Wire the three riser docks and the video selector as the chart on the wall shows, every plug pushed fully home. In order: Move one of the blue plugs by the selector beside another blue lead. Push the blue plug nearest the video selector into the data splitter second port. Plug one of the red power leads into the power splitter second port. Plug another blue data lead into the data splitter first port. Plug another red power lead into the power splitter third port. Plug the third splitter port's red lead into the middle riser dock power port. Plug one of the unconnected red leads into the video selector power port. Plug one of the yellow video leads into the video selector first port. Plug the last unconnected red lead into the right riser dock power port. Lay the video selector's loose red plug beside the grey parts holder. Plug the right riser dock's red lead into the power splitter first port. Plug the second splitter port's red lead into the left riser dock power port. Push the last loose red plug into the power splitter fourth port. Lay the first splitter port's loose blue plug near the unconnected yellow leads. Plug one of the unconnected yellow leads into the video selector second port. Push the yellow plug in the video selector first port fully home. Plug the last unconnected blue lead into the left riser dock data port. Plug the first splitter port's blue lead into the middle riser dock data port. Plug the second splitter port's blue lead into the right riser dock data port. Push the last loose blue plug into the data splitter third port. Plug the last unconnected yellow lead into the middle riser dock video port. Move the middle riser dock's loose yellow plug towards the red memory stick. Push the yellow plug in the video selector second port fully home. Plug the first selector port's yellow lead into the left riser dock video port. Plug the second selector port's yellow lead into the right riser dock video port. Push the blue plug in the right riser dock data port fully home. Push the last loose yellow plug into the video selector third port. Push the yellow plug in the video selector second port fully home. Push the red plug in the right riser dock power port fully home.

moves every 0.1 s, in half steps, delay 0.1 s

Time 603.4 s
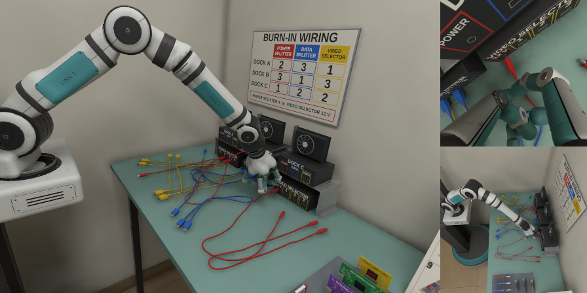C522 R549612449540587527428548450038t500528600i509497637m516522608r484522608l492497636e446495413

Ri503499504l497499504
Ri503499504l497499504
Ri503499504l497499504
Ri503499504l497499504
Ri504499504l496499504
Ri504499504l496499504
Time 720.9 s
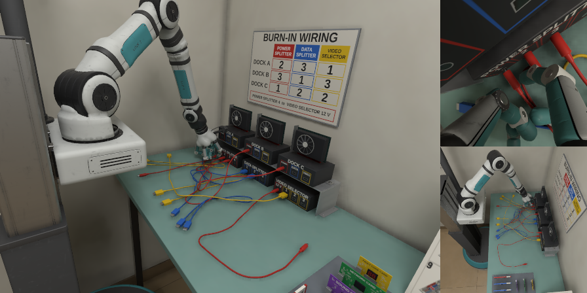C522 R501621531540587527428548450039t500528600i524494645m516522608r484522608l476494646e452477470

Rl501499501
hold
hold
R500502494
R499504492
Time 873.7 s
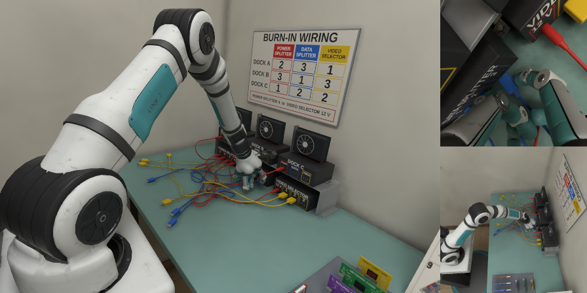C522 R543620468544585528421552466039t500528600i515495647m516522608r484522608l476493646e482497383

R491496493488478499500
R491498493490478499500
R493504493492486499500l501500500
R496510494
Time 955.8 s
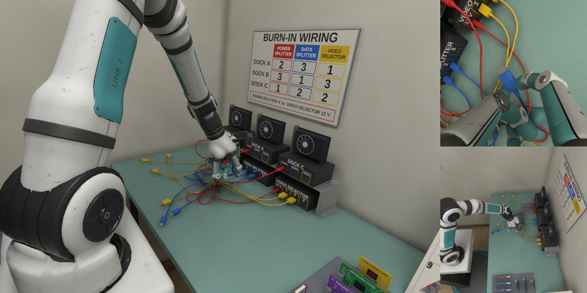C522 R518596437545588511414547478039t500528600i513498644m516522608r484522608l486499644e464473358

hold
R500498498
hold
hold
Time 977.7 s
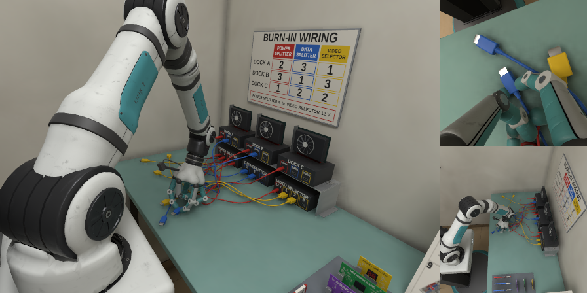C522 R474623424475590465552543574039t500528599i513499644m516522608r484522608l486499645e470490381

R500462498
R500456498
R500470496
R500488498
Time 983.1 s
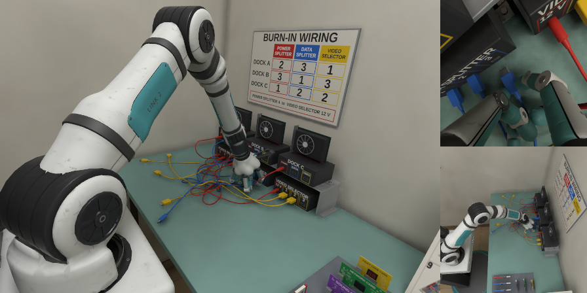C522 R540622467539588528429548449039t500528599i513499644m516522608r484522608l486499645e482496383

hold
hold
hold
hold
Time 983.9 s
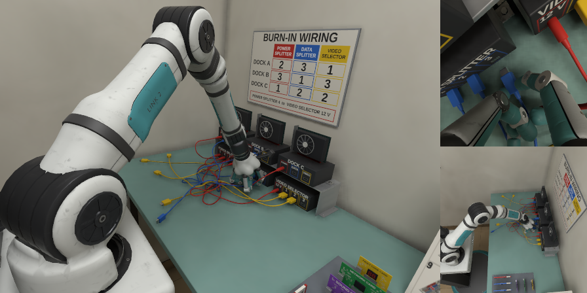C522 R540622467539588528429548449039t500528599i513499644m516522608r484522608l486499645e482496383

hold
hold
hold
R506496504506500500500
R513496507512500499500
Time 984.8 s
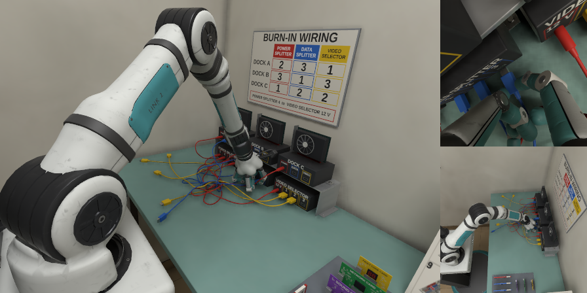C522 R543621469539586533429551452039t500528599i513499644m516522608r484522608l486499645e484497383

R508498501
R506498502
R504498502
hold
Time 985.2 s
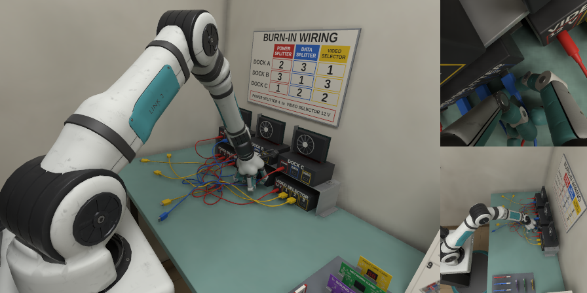C522 R544621470539586533429551452039t500528600i512500643m516522608r484522608l485501644e484498383

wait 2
R504498502
hold
R506498502
R508498503
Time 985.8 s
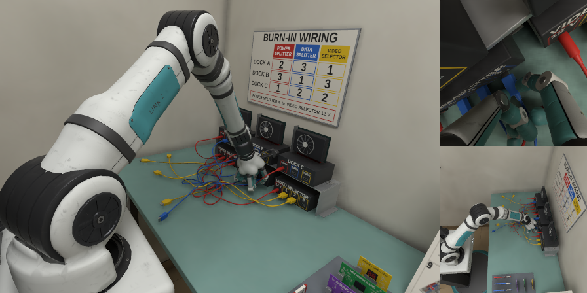C522 R544621470539586533429551452039t500528599i512500643m516522608r484522608l485502644e484498383

R508496505
R508496505
R508498503
hold
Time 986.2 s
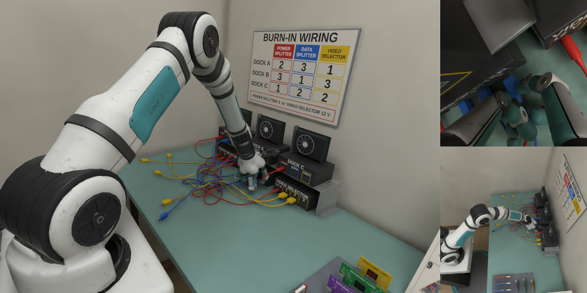C522 R545621470539586533429551452039t500528600i512503642m516522608r484522608l485504643e485499383

hold
hold
hold
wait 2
R506498504
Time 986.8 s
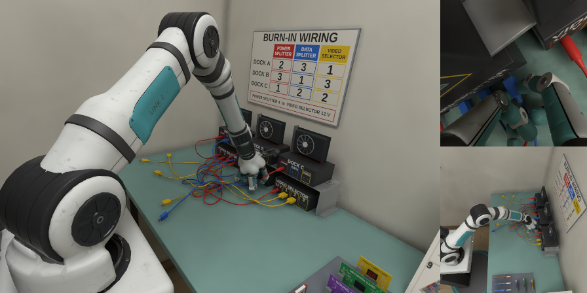C522 R545621470539586533429551452039t500528600i512503642m516522608r484522608l485504643e485499383

R508498503
hold
R508498503
hold
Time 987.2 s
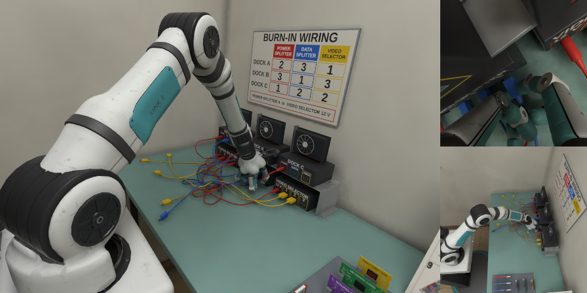C522 R545621471539586533429551452039t500528599i512504642m516522608r484522608l485505643e485499383

R508498503
hold
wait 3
R506498502
R504498500
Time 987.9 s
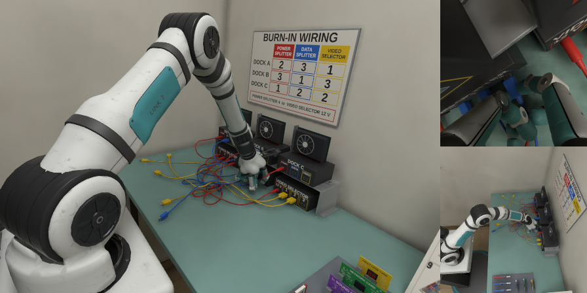C522 R545621471539586533429551452039t500528600i512504642m516522608r484522608l485505643e485499383

hold
R504498502
hold
hold
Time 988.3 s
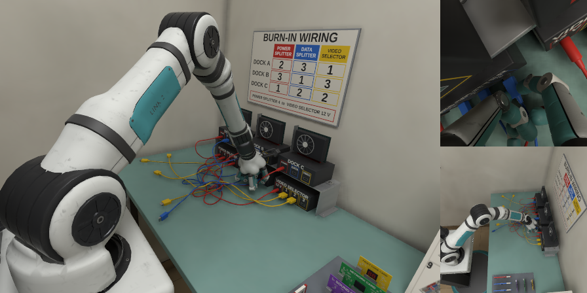C522 R545621471539586533429551452039t500528599i512504642m516522608r484522608l485505643e485499383

hold
Ri509496500l492496500
Ri508495500l492495500
Ri508494500l492494500
Ri509497499l491496499
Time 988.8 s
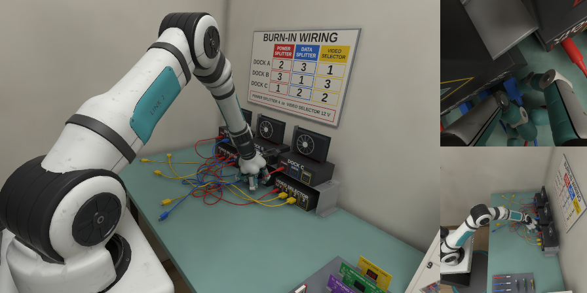C522 R546621471539586533429551452039t500528600i518500641m516522608r484522608l479501643e485499383

Ri504497502l498496502
Ri500497504l502496503
Ri495498502l507497502
Ri496498503l505498502
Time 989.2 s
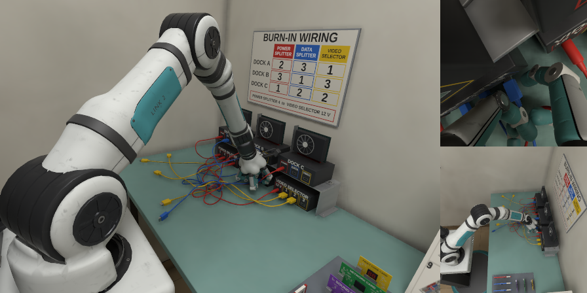C522 R546621471539586533429551452039t500528599i522496644m516522608r484522608l476496645e485499383

Ri498499502
Ri500499502l501499501
hold
hold
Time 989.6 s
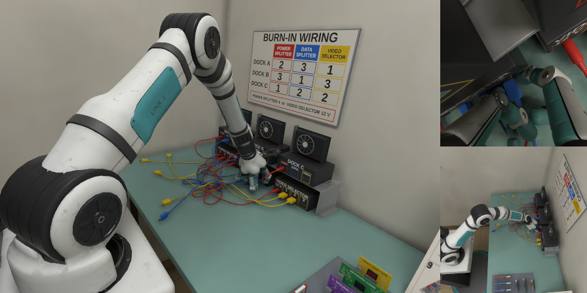C522 R546621471539586533429551452039t500528600i520494646m516522608r484522608l480494646e485499383

R494500494
R487500491500500498500
R485500491500500496500
R485502491500502496500
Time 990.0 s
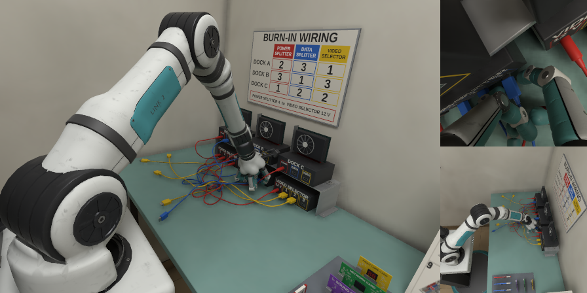C522 R544621470540585533430552452039t500528599i520494646m516522608r484522608l480494646e484498383

R485502491500502496500
R487500491500502496500
R487500491498502496500
R487500491
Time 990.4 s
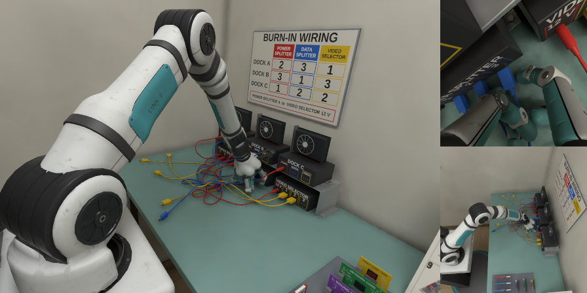C522 R542622469543584532430554452039t500528599i520494646m516522608r484522608l481494646e482497384

R491500493500500498500
hold
hold
hold
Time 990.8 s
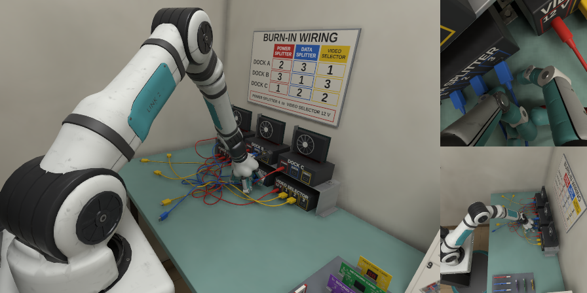C522 R540622468544584531431554452039t500528600i520494646m516522608r484522608l481494646e481497384

R500496500
R500494500
hold
hold
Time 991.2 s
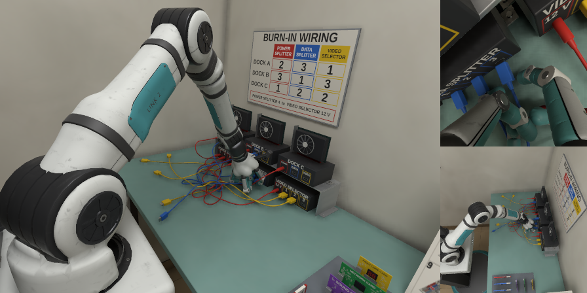C522 R540622468544584531431554452039t500528599i520494646m516522608r484522608l481494646e481497384

hold
Ri491503500l509503500
hold
Ri491503499l509503499
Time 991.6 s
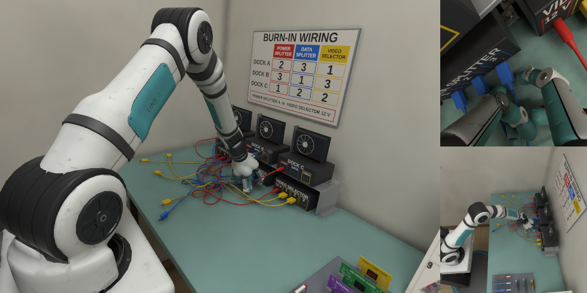C522 R540622468544584531431554452039t500528600i514496647m516522608r484522608l486496647e481497384

Ri490503497l510503497
hold
Ri490502496l512503495
Ri486502494l514504493
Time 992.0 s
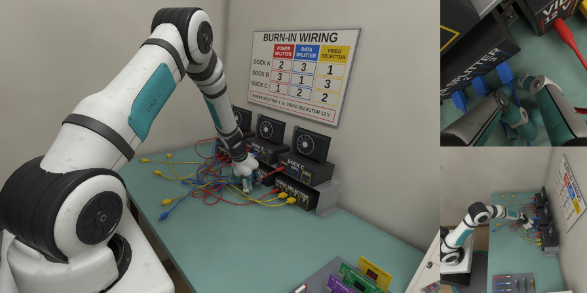C522 R540622468544584531431554452039t500528599i509498646m516522608r484522608l491498647e481497384

Ri484501492l516504491
Ri482501490l518504488
Ri480500487l520502487
Ri480498487
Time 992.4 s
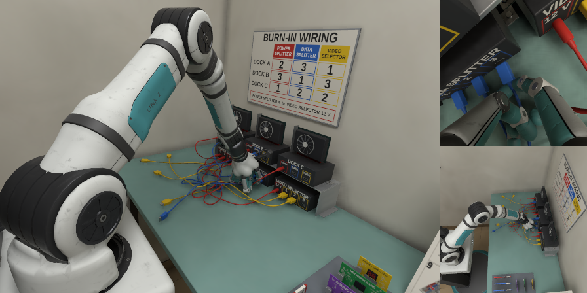C522 R540622468544584531431554452039t500528600i508499647m516522608r484522608l491499647e481497384

hold
hold
R504496498
R506496496
R499496492
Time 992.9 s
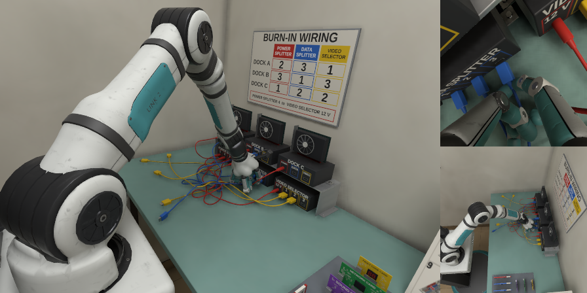C522 R540622468544584531431554452039t500528599i508499646m516522608r484522608l492499647e481497383

R491498489
R485498487
R483494483
R486480477
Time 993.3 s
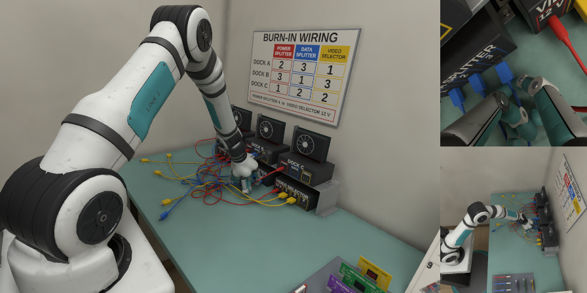C522 R538622466544584531431554452039t500528600i508498647m516522608r484522608l492497647e480495382

R492458473
R496432470
R498412472498502502500
R502404472
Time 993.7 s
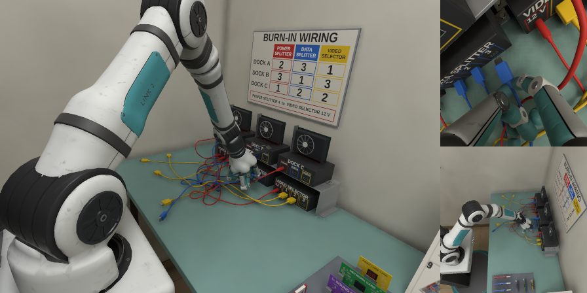C522 R537611461544584531431554452039t500528599i508498647m516522608r484522608l492497647e477485374

R508408469496500502500
R519418456496502502500
R532430443498508502500
R545454430500512502500
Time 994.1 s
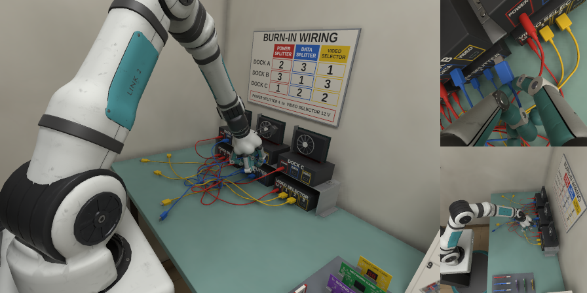C522 R540592453544585529429552453039t500528600i508498647m516522608r484522608l492497647e473476361

R552478426500514502500
R558498425498514500500
R561512431498508500500
R549528456498496502500
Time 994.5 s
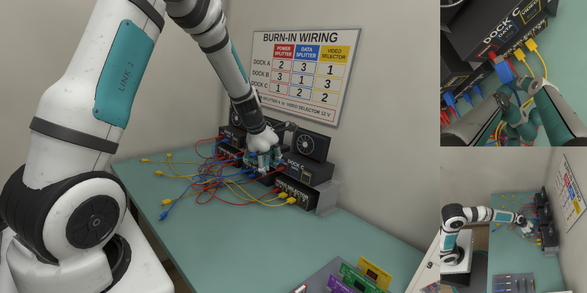C522 R551589437545586524424551459039t500528599i508498647m516522608r484522608l492497647e476474355

R533540481498488502500
R514538503498486502500
R501526512498486502500
R497512508
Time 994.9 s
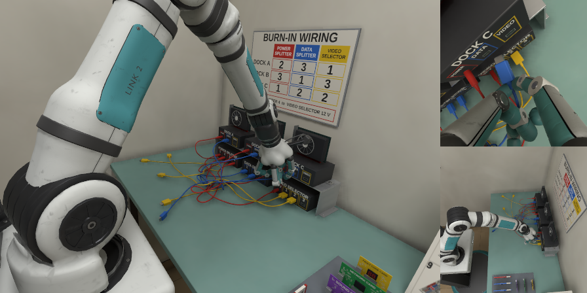C522 R557597434541587527427549452039t500528600i508498647m516522608r484522608l492497647e481477358

hold
R500498498500498500500
hold
hold
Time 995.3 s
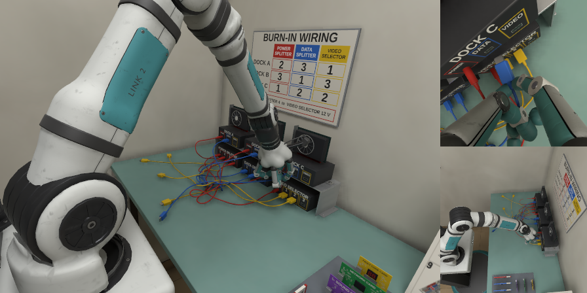C522 R557598435540587527428549450039t500528600i508498647m516522608r484522608l492497647e482478358

R504498500502492504500
R508500501502484506500
R510500501502482506500
R506498504500484504500
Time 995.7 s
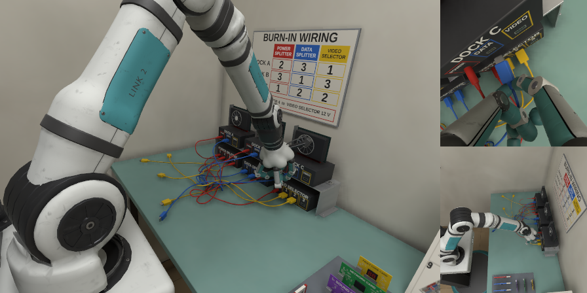C522 R558599436535588531431547445039t500528599i508498647m516522608r484522608l492497647e484478358

R506496506
R506496506
R506498504
R506498502
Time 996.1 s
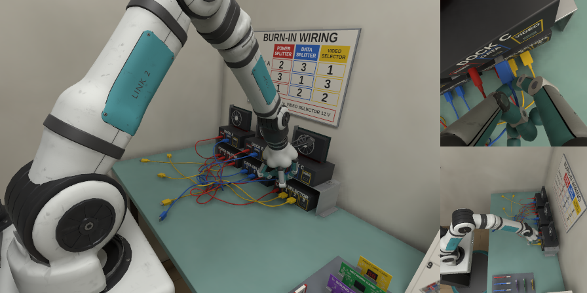C522 R559599438533589533433546441039t500528600i508498647m516522608r484522608l492497647e485479358

R506498502
R506498502
hold
hold
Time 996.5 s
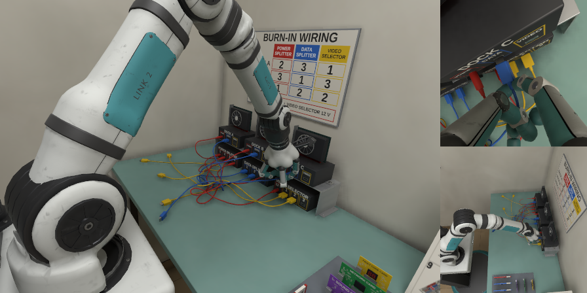C522 R560599438532589533433546441039t500528599i508499646m516522608r484522608l492498647e486480359

hold
R506494502
R510492503
R512492505500500500500i495499497l506500496
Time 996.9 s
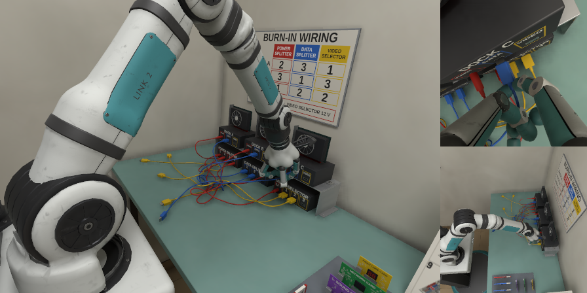C522 R561598439532589533433546441039t500528600i508500646m516522608r484522608l492499646e486480359

R515494507i492497495l509499494
R515496509i489494494l513496492
R515496509i486490493l518492490
R517494511i485490493l520492489
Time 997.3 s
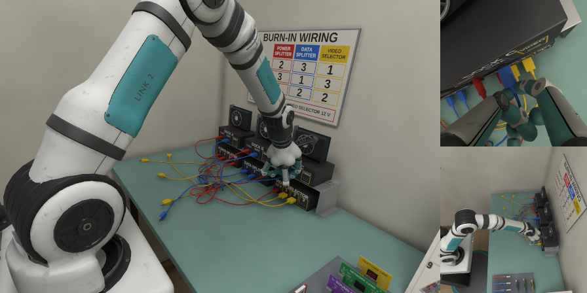C522 R562598440532589532433545441039t500528599i508504644m516522608r484522608l491503645e487481360

R519494511i484490493
R515496509
hold
Ri487491494l509493498
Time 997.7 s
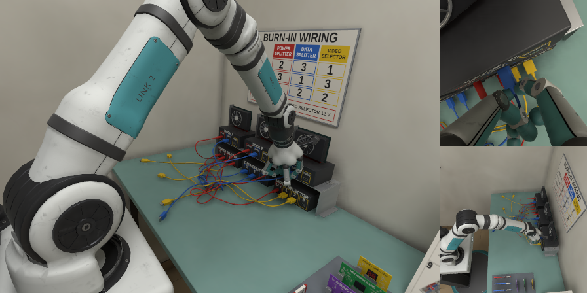C522 R563598440532589532433545441039t500528600i507504644m516522608r484522608l491503645e488482361

Rl513489497
R510494505l516490495
R504494500l517490494
R498494494l520491491
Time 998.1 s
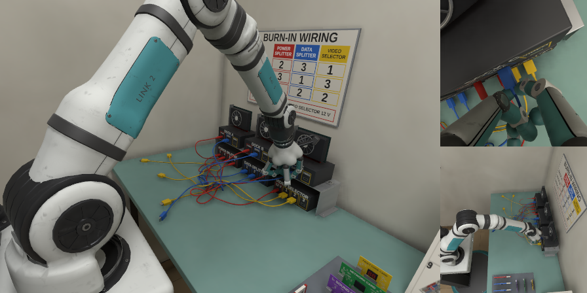C522 R563598440532589532433545441039t500528599i507504644m516522608r484522608l491503646e488482360

R498494494l522492488
R502494498
hold
hold
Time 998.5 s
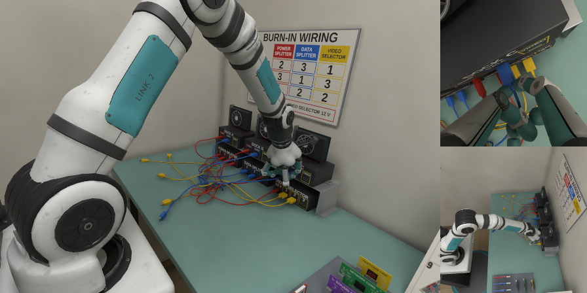C522 R562598440532589532433545441039t500528600i508500646m516522608r484522608l492498647e487481360

R502494498
hold
R502494498
hold
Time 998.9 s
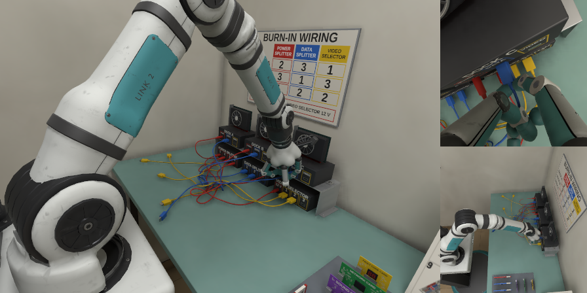C522 R562598439532589532433545441039t500528599i509498646m516522608r484522608l492497647e487481359

hold
Ri504497499l491497501
Ri509497501
Ri509497501l491497501
Ri509497500l491496500
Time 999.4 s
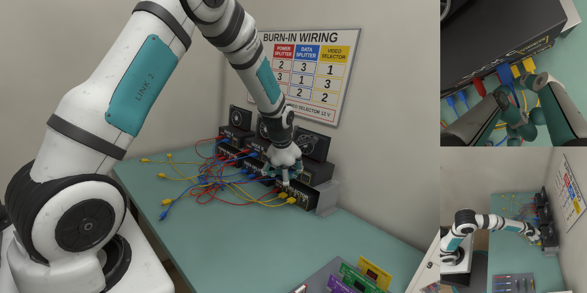C522 R563598439532589533433546441039t500528600i515496646m516522608r484522608l485495648e487481359

Ri509497500l491495500
Ri504498500l496498500
Ri501499501l500501500
Ri498500501
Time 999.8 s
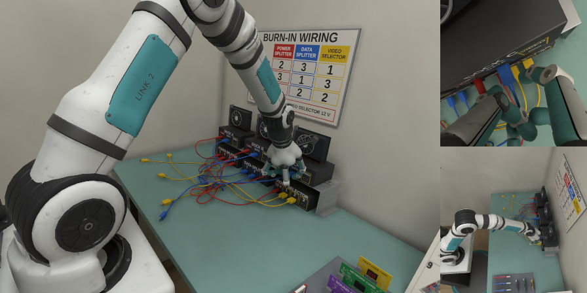C522 R563598440532589533433546441039t500528600i521494646m516522608r484522608l479492648e487481359

Rl502502499
hold
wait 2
R487476485500506506500
R470454474499516510500
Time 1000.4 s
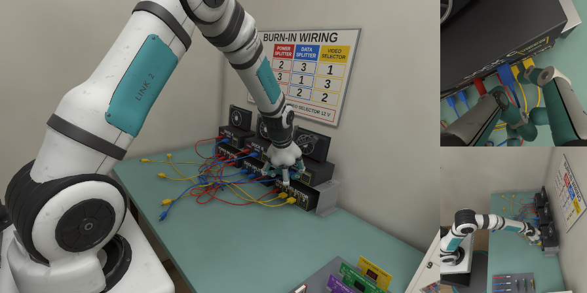C522 R562598439532589532433545442039t500528600i520494647m516522608r484522608l481494647e486480358

R447438460495520510500
R428438452493520509500
R424454452489520507500
R424478458487524507500
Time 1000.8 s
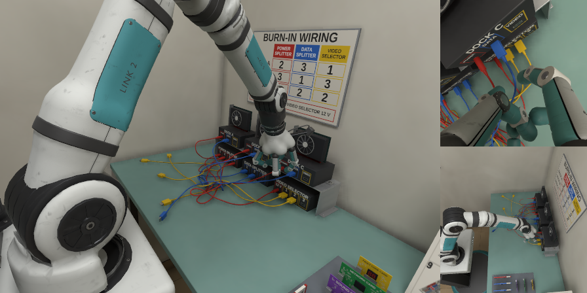C522 R549585430530592525422539451039t500528599i520494647m516522608r484522608l481494647e474471349

R429496470489536509500
R432502481493548509500
R435506489494554506500
R437508491496556506500
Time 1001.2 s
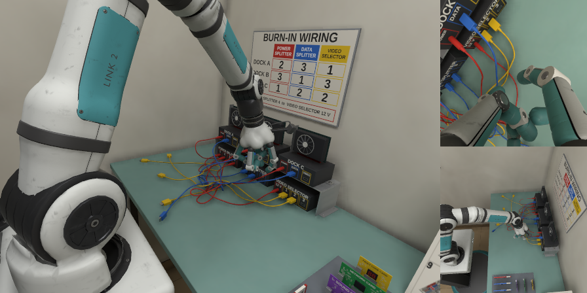C522 R534585425530595509408531474039t500528599i520494647m516522608r484522608l481494647e468470348

R439510493498556504500
R441510495500556502500
R442512497500556502500
R442512499500556502500
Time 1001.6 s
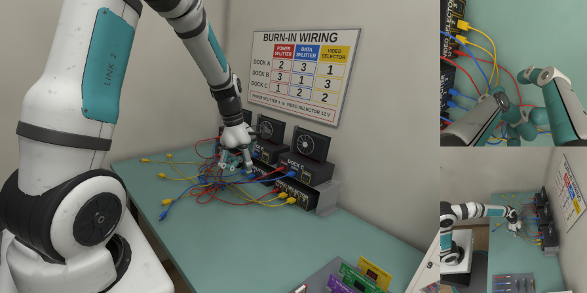C522 R521587424529596496405529515039t500528600i520494647m516522608r484522608l481494647e465470351

R442514499500556502500
R440516499500556500500
R440518499500556500500
R442520499500556500500
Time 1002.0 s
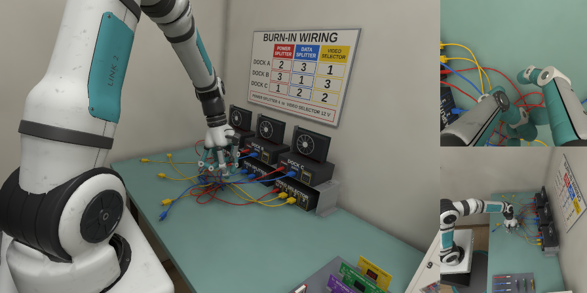C522 R507591424524596484420529553039t500528599i520494647m516522608r484522608l481494647e463472356

R442522501498556498500
R442524503496556498500
R440526503496556498500
R440528503496556498500
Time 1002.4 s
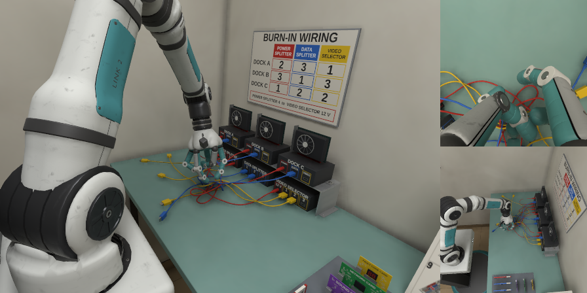C522 R494596424517595473450532580039t500528600i520494647m516522608r484522608l481494647e462475363

R440532503496556498500
R442532505494554498500
R442534505492554501500
R442534505492554501500
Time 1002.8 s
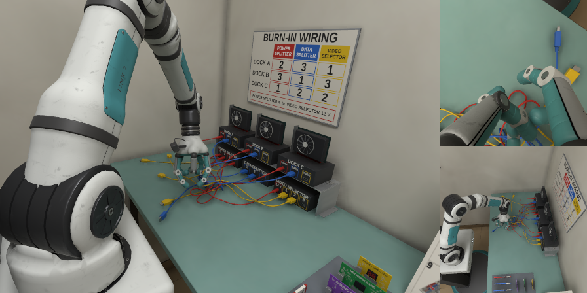C522 R481603425505593464487537592039t500528599i520494647m516522608r484522608l481494647e461481372

R446532504494552500500
R452528502494546502500
R464520499496534502500
R476512500498522502500
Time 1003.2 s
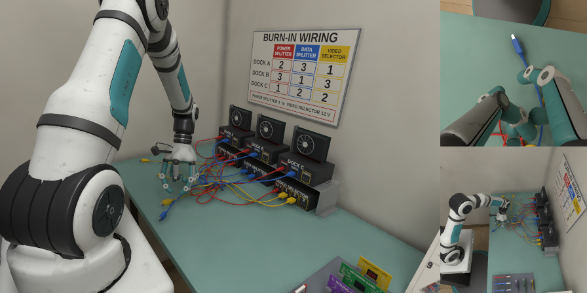C522 R469610426491591459521542588039t500528600i520494647m516522608r484522608l481494647e461485378

R488506499
R498500498500502500500
R500498498
hold
